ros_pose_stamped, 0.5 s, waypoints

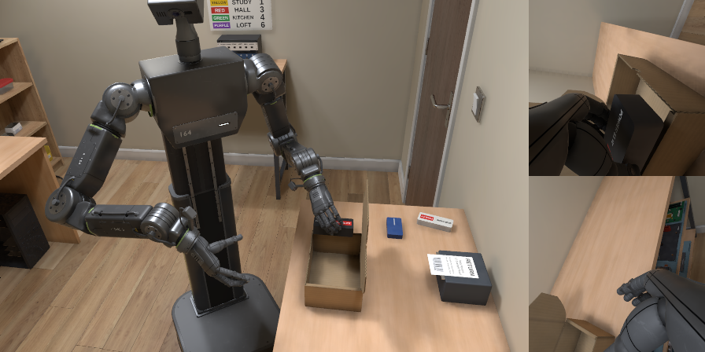R 533 -62 222, 5 95 -30, 81 -21 -55, 81, tips 13 -10 103, 18 89 104, 3 90 105, -11 90 102, -24 88 86. L 418 253 116, 39 44 -81, -82 57 -9, 44, tips 13 -13 105, 18 -70 106, 3 -70 105, -10 -69 102, -23 -66 92. Base. Camera 1234 -269 912, -78 31 -54, 40 91 -6
right_pose: {position: {x: 0.5329, y: -0.0617, z: 0.2223}, orientation: {x: -0.724, y: -0.353, z: -0.286, w: 0.520}}
right_gripper: {position: 0.0806}
right_thumb: {thumb_x: 0.0125, thumb_y: -0.0104, thumb_z: 0.1033}
right_index: {index_x: 0.0177, index_y: 0.0890, index_z: 0.1043}
right_middle: {middle_x: 0.0033, middle_y: 0.0896, middle_z: 0.1053}
right_ring: {ring_x: -0.0105, ring_y: 0.0899, ring_z: 0.1022}
right_little: {little_x: -0.0236, little_y: 0.0879, little_z: 0.0858}
left_pose: {position: {x: 0.4184, y: 0.2533, z: 0.1164}, orientation: {x: -0.452, y: 0.837, z: 0.104, w: 0.290}}
left_gripper: {position: 0.0444}
left_thumb: {thumb_x: 0.0131, thumb_y: -0.0127, thumb_z: 0.1045}
left_index: {index_x: 0.0181, index_y: -0.0695, index_z: 0.1055}
left_middle: {middle_x: 0.0034, middle_y: -0.0698, middle_z: 0.1054}
left_ring: {ring_x: -0.0101, ring_y: -0.0695, ring_z: 0.1018}
left_little: {little_x: -0.0235, little_y: -0.0661, little_z: 0.0919}
base: {forward: 0.0000, left: 0.0000, turn_left: 0.000}

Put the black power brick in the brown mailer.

right_pose: {position: {x: 0.5319, y: -0.0624, z: 0.2228}, orientation: {x: -0.724, y: -0.353, z: -0.286, w: 0.519}}
left_pose: {position: {x: 0.5404, y: 0.1914, z: 0.1073}, orientation: {x: -0.441, y: 0.839, z: 0.147, w: 0.282}}
left_gripper: {position: 0.0296}
left_thumb: {thumb_x: 0.0128, thumb_y: -0.0397, thumb_z: 0.0976}
left_index: {index_x: 0.0176, index_y: -0.0533, index_z: 0.1035}
left_middle: {middle_x: 0.0034, middle_y: -0.0617, middle_z: 0.1041}
left_ring: {ring_x: -0.0102, ring_y: -0.0656, ring_z: 0.1018}
left_little: {little_x: -0.0235, little_y: -0.0659, little_z: 0.0919}
